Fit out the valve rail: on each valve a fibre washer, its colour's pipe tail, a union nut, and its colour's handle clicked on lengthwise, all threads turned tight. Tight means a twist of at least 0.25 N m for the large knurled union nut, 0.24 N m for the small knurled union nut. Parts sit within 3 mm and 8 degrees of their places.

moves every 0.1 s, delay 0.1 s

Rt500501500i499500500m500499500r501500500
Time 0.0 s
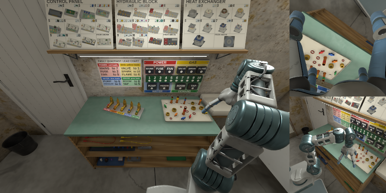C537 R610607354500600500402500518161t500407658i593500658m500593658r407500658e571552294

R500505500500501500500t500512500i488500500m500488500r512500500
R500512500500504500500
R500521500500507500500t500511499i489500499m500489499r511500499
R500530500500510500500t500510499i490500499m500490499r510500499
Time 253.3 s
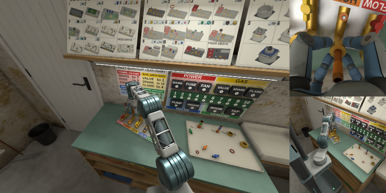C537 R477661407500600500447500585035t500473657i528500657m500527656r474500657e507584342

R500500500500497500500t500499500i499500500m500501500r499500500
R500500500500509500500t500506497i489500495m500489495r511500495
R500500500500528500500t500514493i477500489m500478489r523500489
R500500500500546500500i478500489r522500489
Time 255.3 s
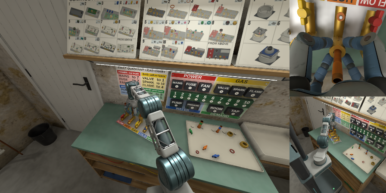C537 R477661407500600500464500593034t500473656i528500657m500526656r474500657e507584342

R500500500500481500500t500503501m500497501
R500500500500497500500t500502499i496500498m500496498r504500498
R500500500500509500500t500510495i484500493m500484492r516500492
R500500500500528500500t500517491i474500486m500474485r526500485
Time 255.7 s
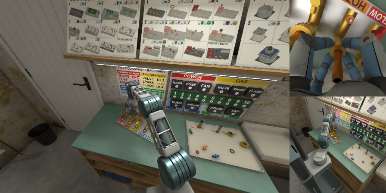C537 R477661407500600500436500577031t500475657i526500657m500524657r476500657e508584343

R500500500500546500500t500518491i471500484m500472484r528500484
R500499500500555500500t500518491i471500484m500472484r528500484
R500499500500554500500t500513494i478500489m500479489r522500489e492501496
R500499500500538500500t500505498i492500497m500493497r508500497
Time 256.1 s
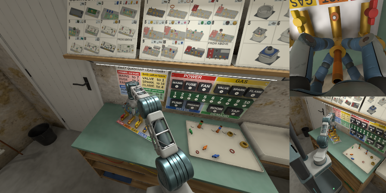C537 R477662407500600500496500600028t500476656i524500657m500522656r478500656e507584342

R500499500500519500500t500499500i501500500m500501500r499500500
R500499500500503500500t500497500i504500500m500503500r497500500
R500499500500491500500t500497500m500503500r497500500
R500500500500472500500
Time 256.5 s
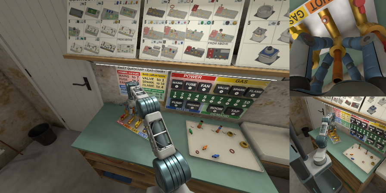C537 R477661407500600500519500598033t500473657i527500657m500525657r475500657e505585342

R501500500500454500500
R500500500500445500500i501500500m500503500r497500500
R500500500500446500500t500503501i497500501m500497501r504500501
R500500499500462500500
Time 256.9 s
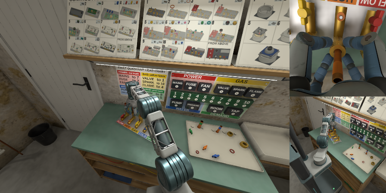C537 R477661407500600500464500593036t500472657i528500657m500527657r473500657e507584342

R500500499500481500500t500503501i496500501
R500500500500497500500t500501500i499500500m500499500r502500499
R500500500500509500500t500507496i488500494m500488494r513500493
R500500500500528500500t500513493i479500489m500479489r522500488
